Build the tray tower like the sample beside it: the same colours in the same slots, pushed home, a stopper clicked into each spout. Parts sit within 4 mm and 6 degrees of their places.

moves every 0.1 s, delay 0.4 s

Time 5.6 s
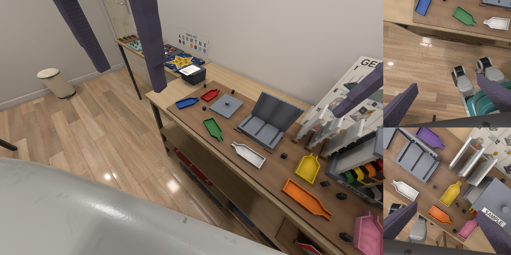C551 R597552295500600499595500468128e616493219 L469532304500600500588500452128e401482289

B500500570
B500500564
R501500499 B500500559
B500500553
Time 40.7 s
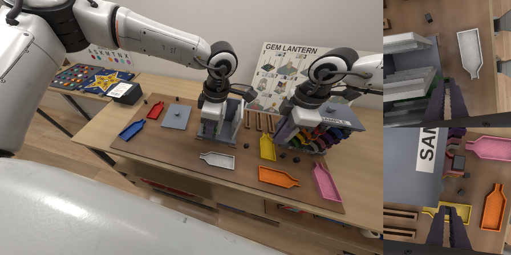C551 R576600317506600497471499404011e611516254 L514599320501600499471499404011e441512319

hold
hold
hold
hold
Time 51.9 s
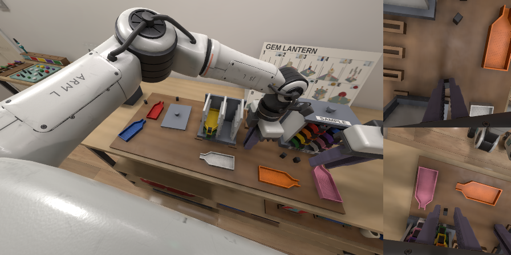C551 R592591287503599516401500516030e630529213 L552609314500600500498500400011e480521309

L477488492500540500500
L463494487499542501500
L455497484500542501500
L454500484500543501500
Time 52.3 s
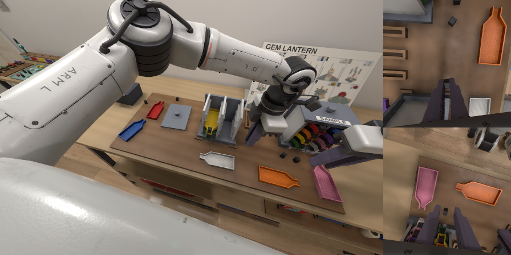C551 R592591287503599516401500516030e630529213 L551602314500600500487500401011e478517309

L456502486499544501500
L458503489499544501500e463500508
L460504493499543501500e464501506
L461504496500541501500e466503504
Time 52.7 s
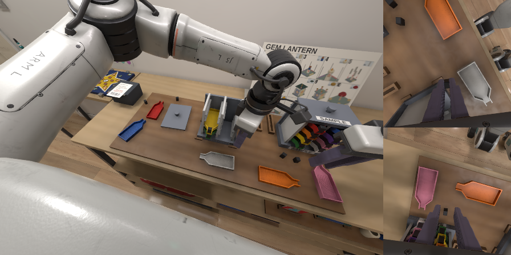C551 R592591287503599516401500516030e630529213 L537598309501600501431501427011e463513315

L467507498500534501500
L478512499500524501500
L488512499500514501500
L495506500
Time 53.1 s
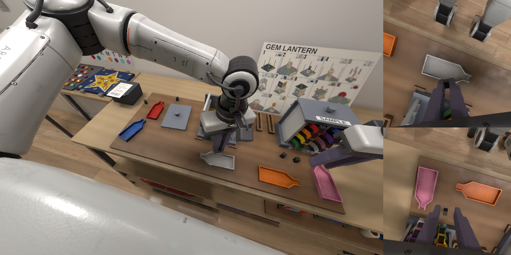C551 R592591287503599516401500516030e630529213 L518599304501600500401501485011e446513319

L499501500
hold
hold
hold
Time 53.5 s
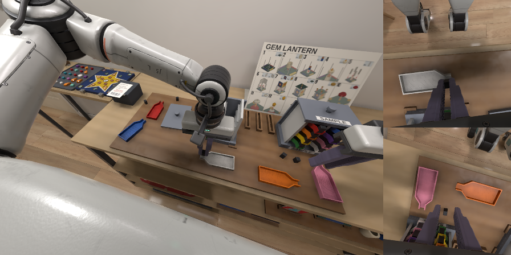C551 R592591287503599516401500516030e630529213 L508604304500600500403500524011e437516320

R502514513 L500502500
R503528525 L500505499
R504532527 L500507500
R504527523500499500500 L500508500
R503516514 L500515499
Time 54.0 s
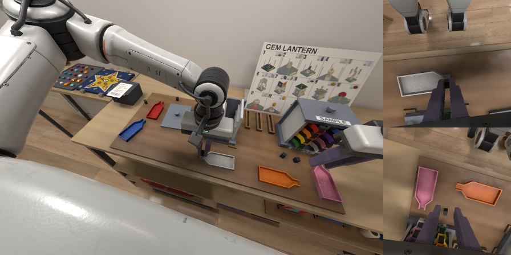C551 R592591288503599516401500516030e630529213 L507604304500600500403500524011e437516320

L500521500
L500515500
L500510500
L500495499499497500500
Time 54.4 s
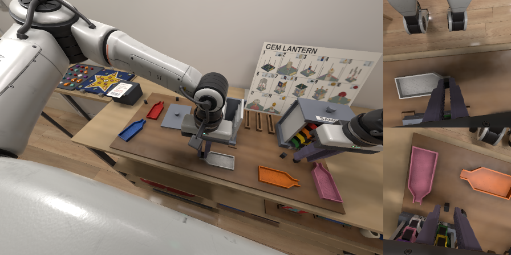C551 R593604298502599515401500515030e628532222 L507607303500600500403500524011e437518321

L502479497499491500500
L506473491500479500500e506480495
L508481486500467500500
L510491484500461500500
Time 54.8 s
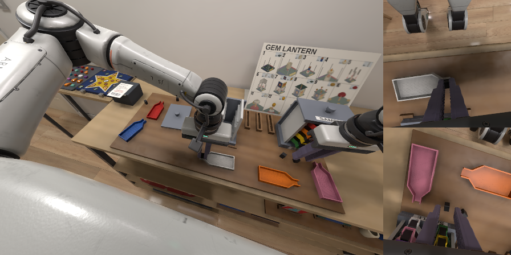C551 R593604299502599515401500515030e628533223 L507609304500600501403500524011e438519321

L510494484500460500500
L510495484500459500500
L510495484499459499500e515487494
L511495485499460499500
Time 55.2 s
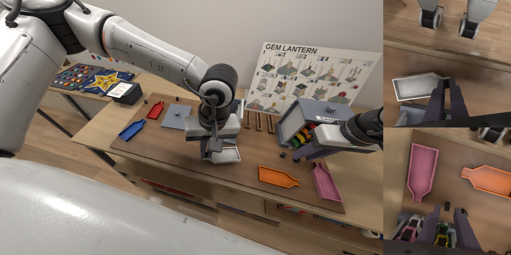C551 R593604299502599515401500515030e628533223 L510600299500600501401500486011e440513319

L511496487500462500500
L510498496500471500500
L508500505500481500500
L504501506500491499500
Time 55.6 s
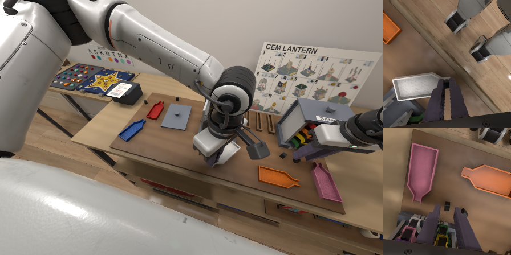C551 R593604299502599515401500515030e628533223 L514598292500600500427500431011e447509317

L501500503500497499500
hold
L500500500
R500502500
